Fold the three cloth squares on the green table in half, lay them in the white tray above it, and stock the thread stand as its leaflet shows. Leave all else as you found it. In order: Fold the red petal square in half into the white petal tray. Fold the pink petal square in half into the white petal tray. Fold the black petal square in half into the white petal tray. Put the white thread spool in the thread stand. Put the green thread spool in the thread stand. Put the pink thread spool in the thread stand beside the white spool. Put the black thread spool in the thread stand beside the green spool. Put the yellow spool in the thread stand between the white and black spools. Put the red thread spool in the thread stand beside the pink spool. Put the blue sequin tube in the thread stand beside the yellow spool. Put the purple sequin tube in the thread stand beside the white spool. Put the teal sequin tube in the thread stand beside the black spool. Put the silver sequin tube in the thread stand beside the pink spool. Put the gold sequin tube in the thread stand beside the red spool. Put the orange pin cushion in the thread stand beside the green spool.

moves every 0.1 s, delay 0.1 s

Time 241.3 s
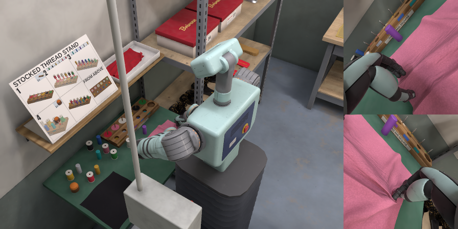C545 R501887601501600500419501559000t507546601i516530600m503554606e588814593 L471888564500600500583500444031t512486604i518446604m504439604e459805495

Lt501484496i500507499m500508499
Lt501491498i500506499m500507499
Lt500494499i499506499m500507500
Lt500497500i499504499
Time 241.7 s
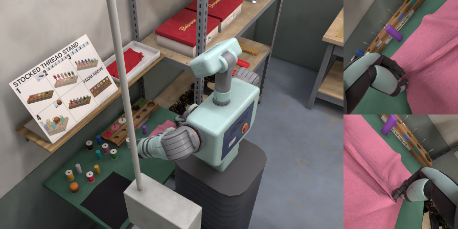C545 R501887601501600500419501559000t507546601i516530600m503554606e588814593 L470889565499600501583502444003t514466600i518453602m504446603e459806495

Lt500494498i499507498m500505500
Lt501492497i500509497m500506499
Lt501491497m500506499
Li500510497m500506499
Lt501490496m500506498
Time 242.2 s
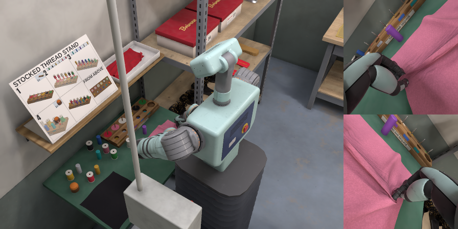C545 R501887601501600500419501559000t507546601i516530600m503554606e588814593 L470888565498600501583502444000t514465601i517454603m504451604e459806495

Lt501490497m500505499
Lt500494498i500508497m500502500
Lt501491497i499510497m500502500
L501500499t501488495i499513495m500504499
hold
